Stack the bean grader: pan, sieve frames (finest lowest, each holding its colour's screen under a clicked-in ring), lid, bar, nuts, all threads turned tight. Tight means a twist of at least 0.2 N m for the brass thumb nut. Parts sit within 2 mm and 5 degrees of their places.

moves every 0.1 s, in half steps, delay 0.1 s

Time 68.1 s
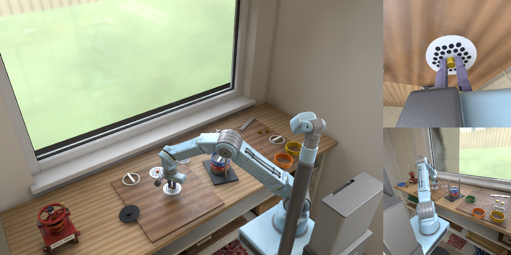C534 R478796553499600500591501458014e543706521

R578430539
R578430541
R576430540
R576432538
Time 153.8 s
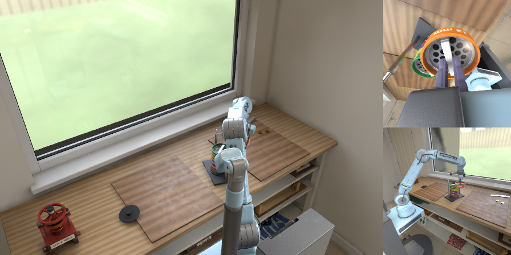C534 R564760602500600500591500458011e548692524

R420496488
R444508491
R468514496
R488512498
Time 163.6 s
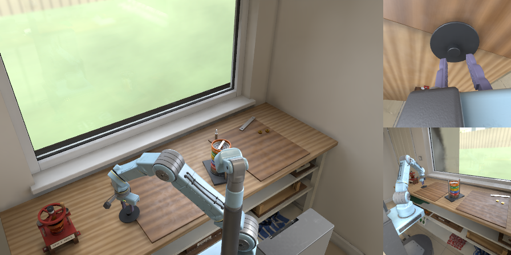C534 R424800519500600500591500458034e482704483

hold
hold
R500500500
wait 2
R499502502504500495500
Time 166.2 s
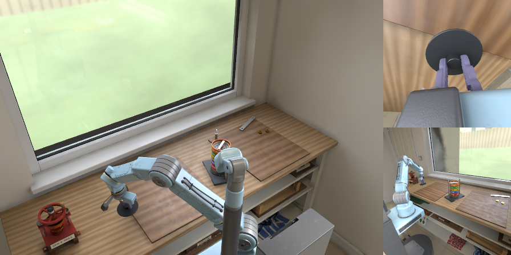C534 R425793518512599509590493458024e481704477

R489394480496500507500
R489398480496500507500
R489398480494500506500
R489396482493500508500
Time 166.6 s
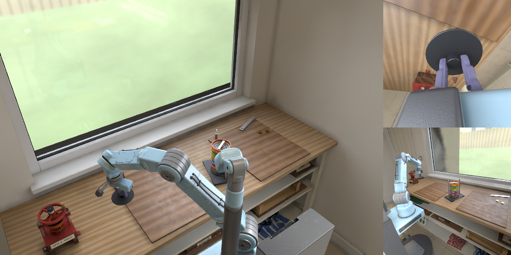C534 R423770514507600505591496458024e489696475

R491402483495500509500
R491410483496502507500
R491434487
R496460493498500501500
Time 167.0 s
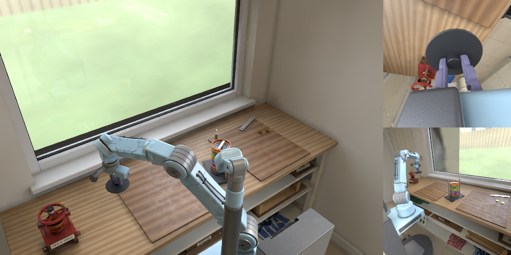C534 R420748510501600501591500458024e494692474

R499482498
R500494500499500502500
hold
hold
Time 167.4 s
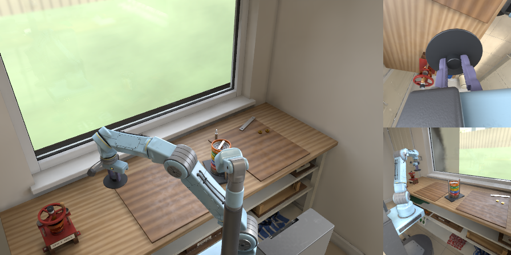C534 R420743509500600500591500458024e494691475

hold
hold
B500498500
B500493500
B500487500
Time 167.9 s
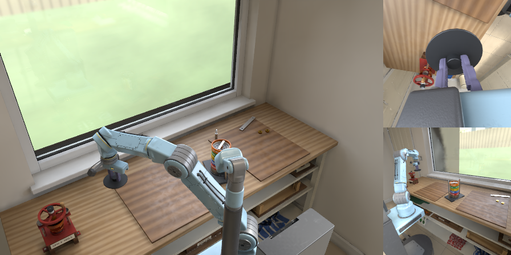C534 R420743509500600500591500458024e495691475

B500480500
B500474500
B500467500
B500461500
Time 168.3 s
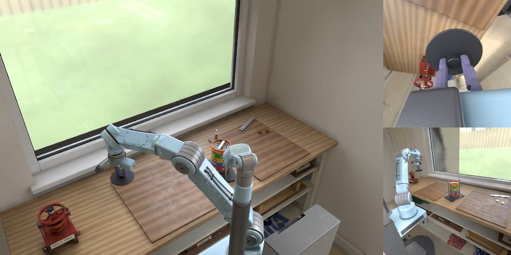C534 R428743515500600500591500458024e501691479

B500456500
B500451500
B501447500
B501442499
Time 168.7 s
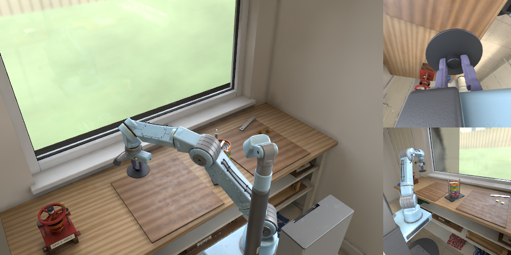C534 R444743526500600500591500458024e517691490

B500439499
B500435500
B500434500
B500432500
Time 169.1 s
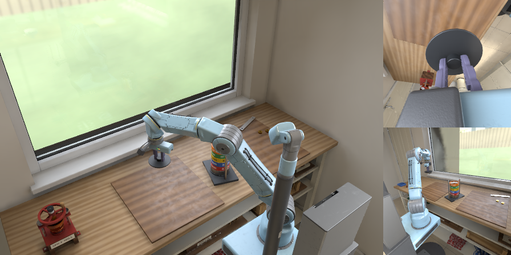C534 R467743543500600500590500457024e538691506

B500431500
B501430500
B501430500
B500430500
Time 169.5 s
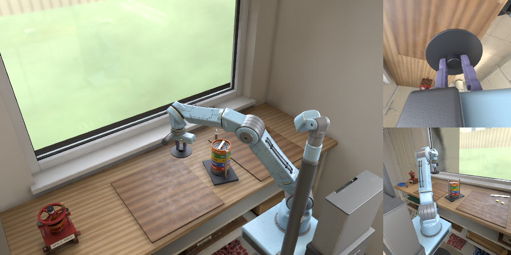C534 R491743560500600500591500457024e563691524

B500432499
B500434499
B500439500
B501442500
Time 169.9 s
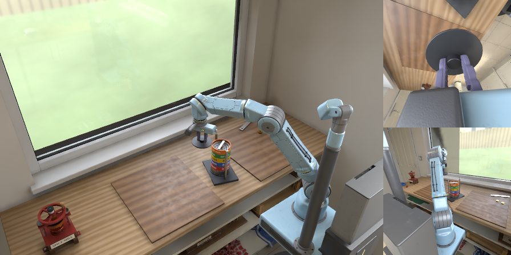C534 R516743578499600500590500457024e587691541

B501445500
B500449500
B500454500
B500460500
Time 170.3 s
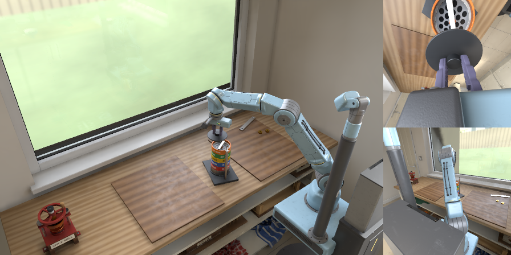C534 R535743591500600500590500457024e607691555

B500466500
B500473500
B500479500
B501485500
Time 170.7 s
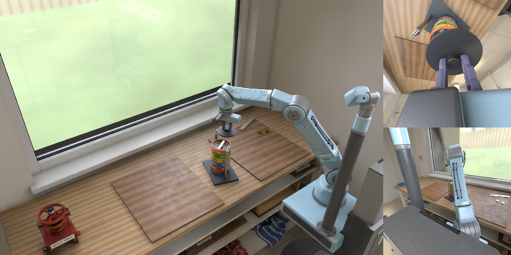C534 R546743599500600500590500457024e620691564

B500492500
hold
hold
hold
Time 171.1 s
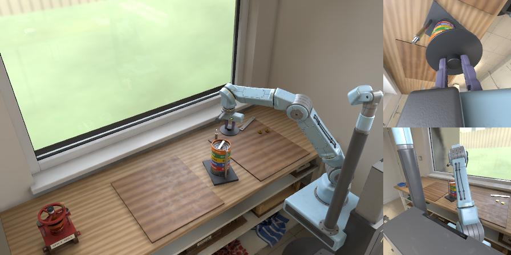C534 R548743601499600500590500457024e623691567

hold
hold
R500500500
hold
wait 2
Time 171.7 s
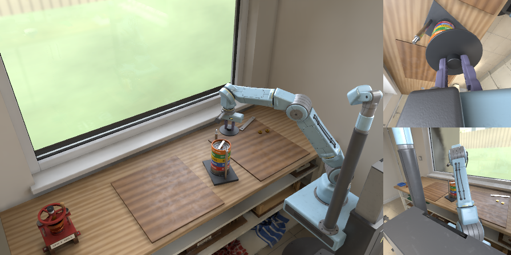C534 R548743601500600500590500457024e623691567

R498516499
R497536497
R495556496
R495564494500498500500
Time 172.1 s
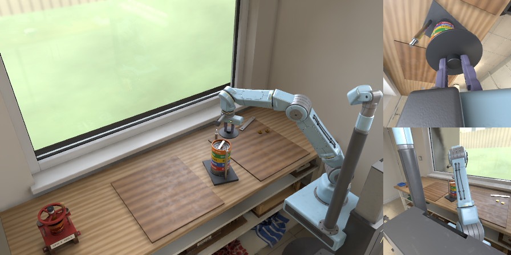C534 R548748601500600500590500457024e622692566

R495554494
R495532496
R497514497
hold
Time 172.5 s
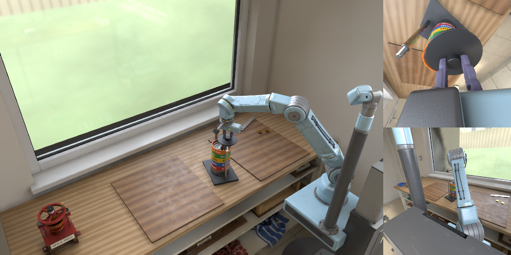C534 R547758600500600500591500458024e620693566

hold
hold
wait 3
R482500497
R467502492
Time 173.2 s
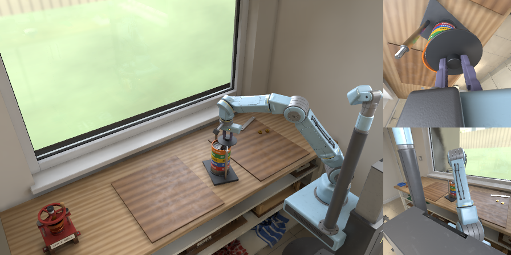C534 R546758600500600500591500458024e620693566

R463506491501500498500
R473506492
R483506495
R490508497
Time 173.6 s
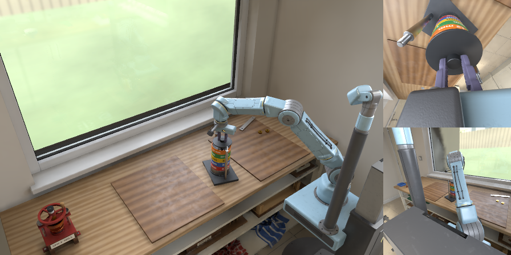C534 R540759598501600500591499458024e615698566

R496508499
R498510499
R500514500
R500516500
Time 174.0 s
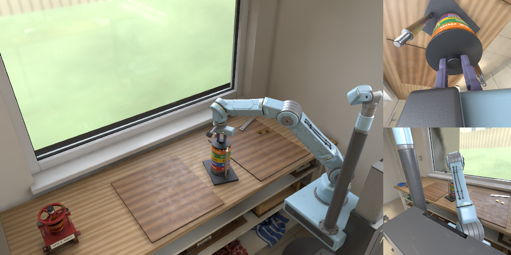C534 R539761598500600500591500458024e613699566

R499512502
hold
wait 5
R500500500
R500500500500500500511
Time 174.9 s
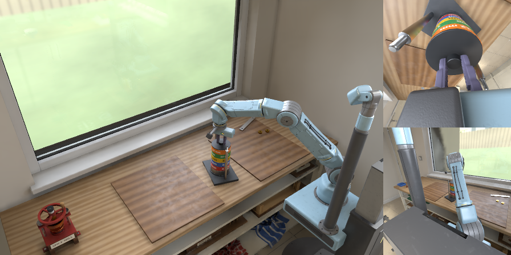C534 R539763598500600500591500458024e613699566

hold
hold
hold
hold
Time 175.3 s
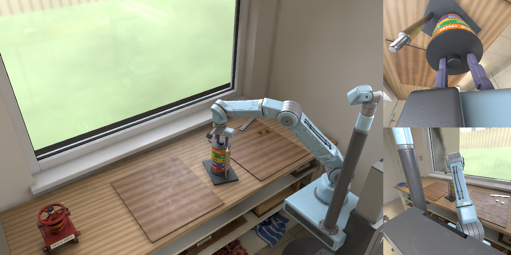C534 R539763598500600500591500458036e613699566

hold
R498498499
R498494501
R498476501
R501456504500498500503
R513444519500486500500
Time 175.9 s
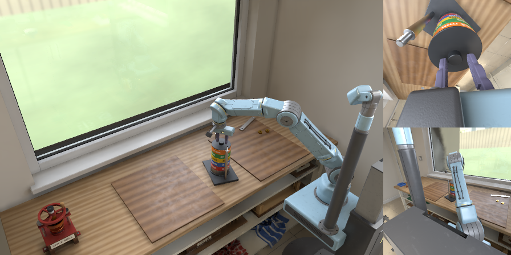C534 R538759598500600500591500458036e613700566

R526444539500472500500
R539458564500456500500
R548484582500442500500
R554512590500436500500
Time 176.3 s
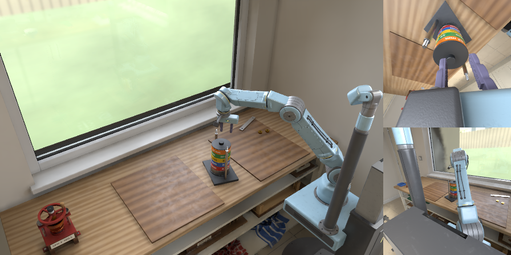C534 R545750608500600500598500483039e617697571

R555532588500436500500
R552540583500438500500
R551540585500438500500
R555540588500438500500
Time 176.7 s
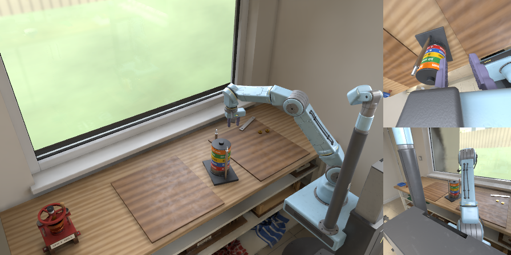C534 R557756627500600500595500530039e624694582

R553540587500438500500
R551540585500438500500
R551538585499438502500
R551540585499440502500
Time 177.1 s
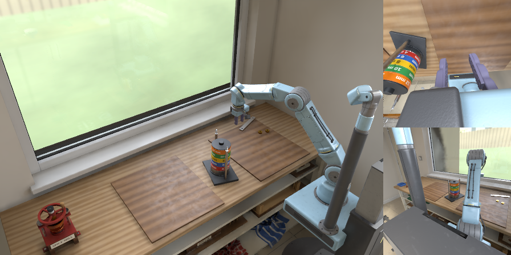C534 R569765646500600500571500570039e629696594

R553540585502438501500
R553540585502438501500
R553540587500438500500
R553540587500438500500
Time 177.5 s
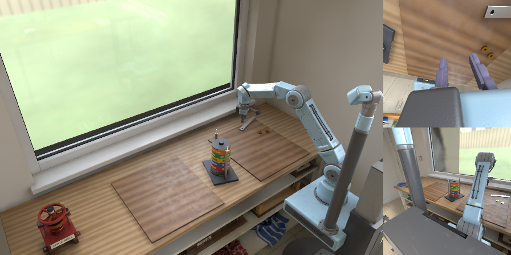C534 R580774665500600500532500595039e635700606

R551538585500438500500
R553538585501438502500
R553540585501438502500
R551540585500438500500
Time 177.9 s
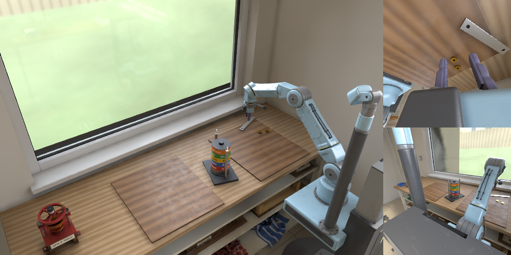C534 R592783684499600500486500599039e640708620

R553540587500438500500
R553540585500440500500
R553538585502438501500
R546542581501442502500
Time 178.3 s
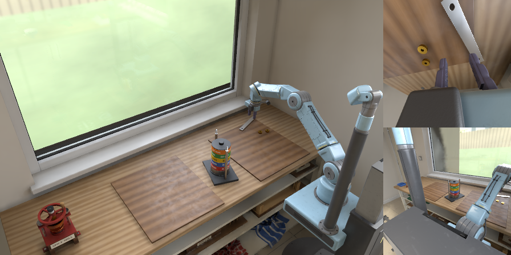C534 R604791702500600500443500582039e646720634

R543542572499448502500
R530538547500464500500
R514530523500482500500
R503514509
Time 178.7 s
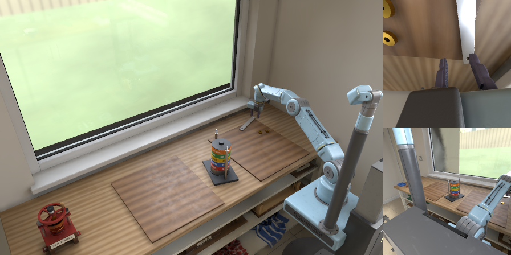C534 R612800715500600499419500559039e650736643

hold
R500500500
hold
R500500500
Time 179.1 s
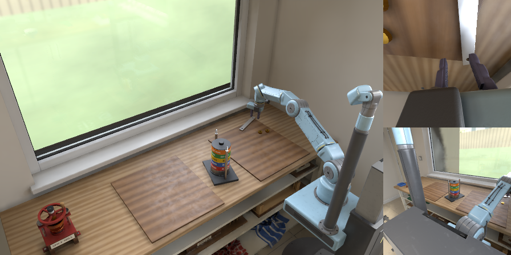C534 R613801716499600499418500558039e650739644

hold
hold
hold
R485504493
R467510484501498498500
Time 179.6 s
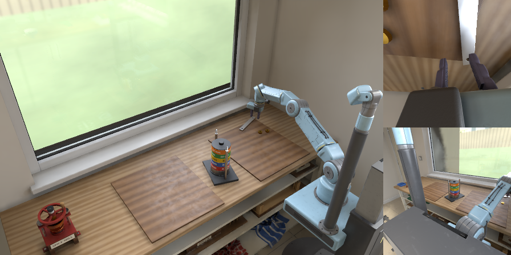C534 R613801716499600499419500558039e650738644

R449514476
R445516475502498501500
R458516479
R477514487
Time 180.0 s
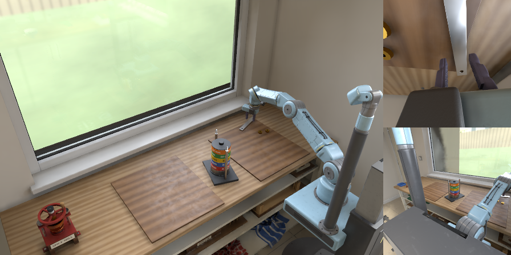C534 R603804712500600500418500557039e644739642

R487514494
R494514498
R498516499
R500516500500500500462
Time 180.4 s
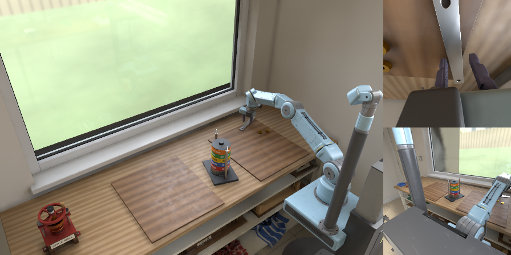C534 R599807710500600500418500557039e642740642

R499512502
R497504503
hold
hold
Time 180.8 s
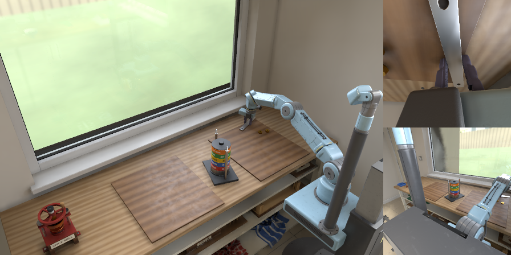C534 R599809710500600500418500557026e642742642

hold
hold
hold
R499478496500502500500
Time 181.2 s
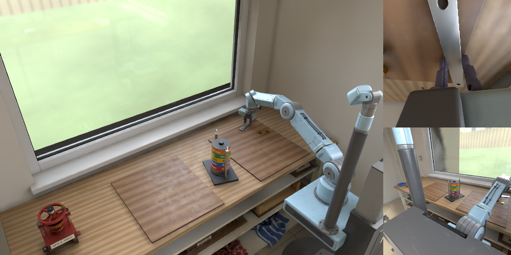C534 R599809710500600500418500557025e642742642

R496458486500508500500
R486450464500518500500
R478454443498528499500
R476460430500534500500
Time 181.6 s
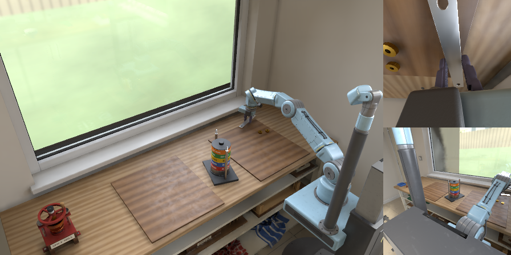C534 R597802707500600500422500562025e642735640

R475466425500538500500
R473466423500540500500
R472468427501538498500
R475468425501538498500
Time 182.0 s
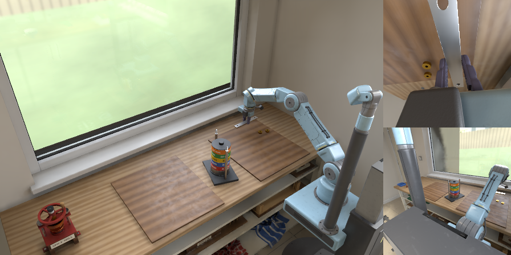C534 R592795691499600500442499581025e641719630

R473468425498538499500
R473466425500538500500
R475468425500538500500
R475468425500538500500
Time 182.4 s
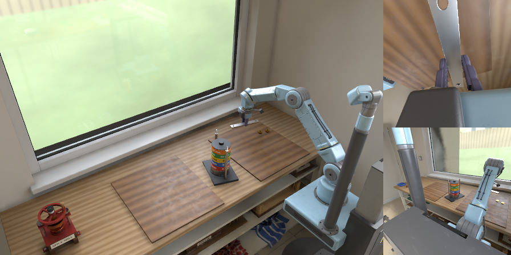C534 R586787674500600500468500595025e638708619

R474468427498538499500
R472468427500538500500
R472468427500538500500
R475468425500538500500
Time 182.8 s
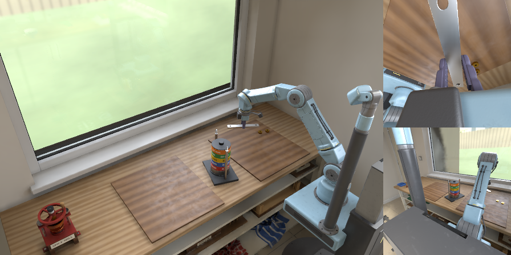C534 R579781658500600500497500600025e636699607

R473468425500538500500
R472468427501538498500
R473468425499538498500
R474470427498538499500
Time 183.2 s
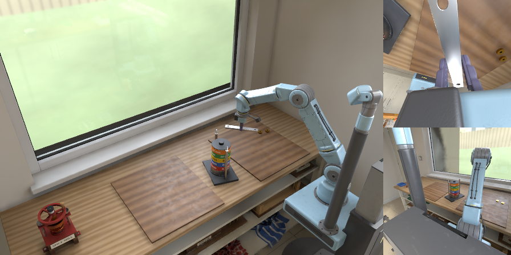C534 R573774642500600501526499597025e635693596

R475468425500538500500
R475468425500538500500
R473466425500540500500
R473468425500538500500
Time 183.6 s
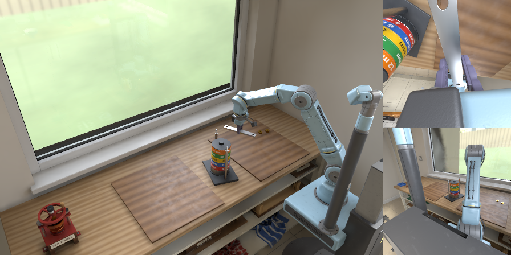C534 R568767626500600500552500585025e634689585

R473468425500538500500
R473468425500538500500
R472468427500540500500
R474468427500538500500
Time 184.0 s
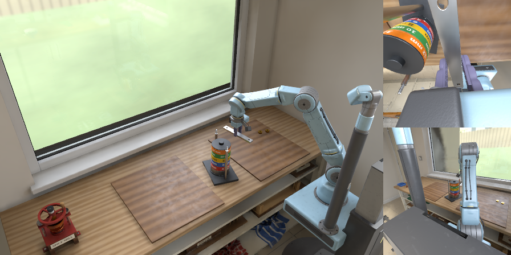C534 R561760609500600500575500566025e633687576

R475468425498538499500
R474470429498536499500
R476474436500532500500
R482482450501526498500
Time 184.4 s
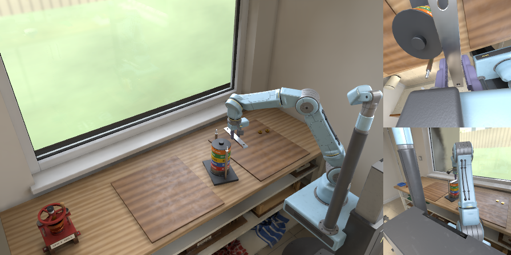C534 R556753593500600500591500542025e632686568

R491488468500516500500
R495496488500506500500
R499498498500502500500
hold
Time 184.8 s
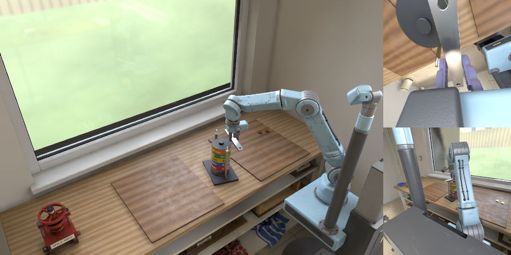C534 R553750586500600500596500529025e631686565

R500500500
hold
hold
hold
R484500510
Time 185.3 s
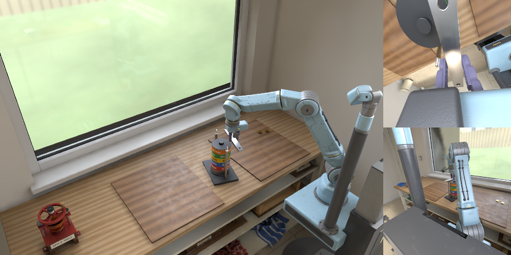C534 R553750586500600500596500529025e631686565

R466500523
R447502536
R442500541
R453502532
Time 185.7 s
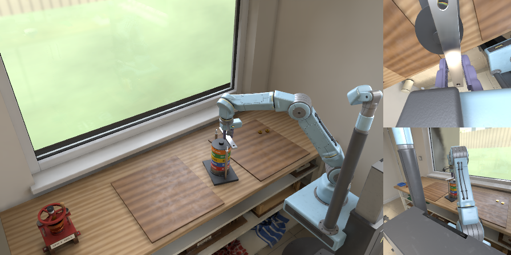C534 R544750591500600500596500529025e624691567

R471504518
R487504509
R494508505
R498508501
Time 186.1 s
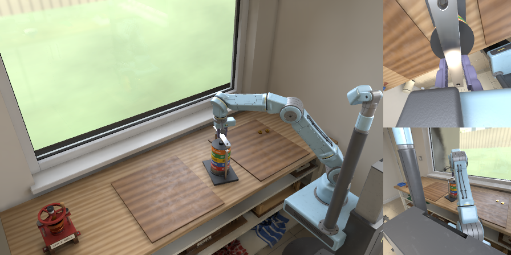C534 R539752595500600500596500529025e617697571

R500510500
R500512500
R500514500
R500510500
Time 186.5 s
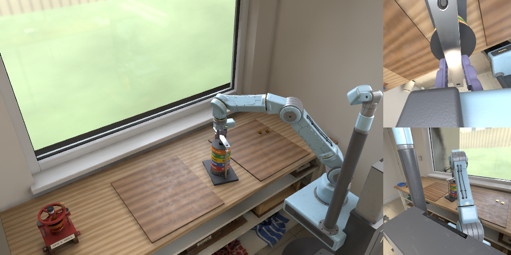C534 R538754595500600500596500529025e616697571

hold
R501498498
hold
R500500500
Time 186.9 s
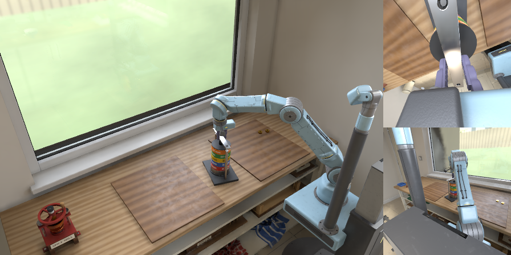C534 R538755595500600500596500529025e616697571

R500510500
R500518500
R500520500
R500516500
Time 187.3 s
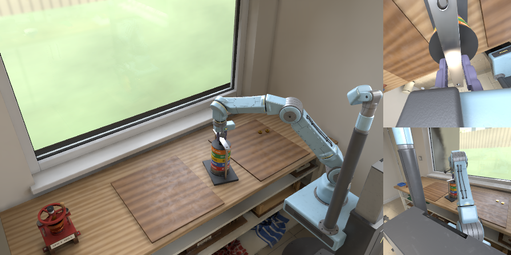C534 R538758595500600500596500529025e616698571

R500510500
hold
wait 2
R500500500
R500500500498500499511
